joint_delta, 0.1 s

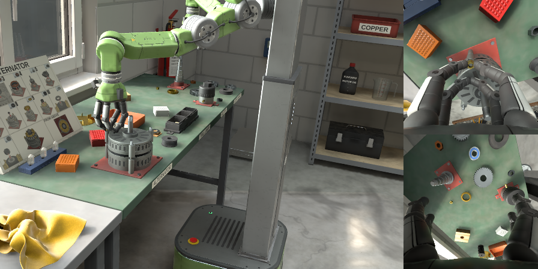R joints 34 -29 88 51 125 142 -60, 397 -412 242, 0 0 -100, -87 49 0, 126, tips 19 -83 141, 18 82 142, -18 83 142, -18 -83 141. L joints 49 -25 82 32 34 -107 52, 338 495 115, 0 0 -100, -40 -92 0, 8, tips 18 11 146, 18 -12 146, -18 -5 146, -18 5 145. Torso joints 780. Base. Camera -297 1672 614, 26 -90 -36, -95 -30 8

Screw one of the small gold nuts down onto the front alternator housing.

Rt500499500i500500500m500501500r500499500 L501529462521507483223492t500488494i500518492m500518491r500483491 B500500500
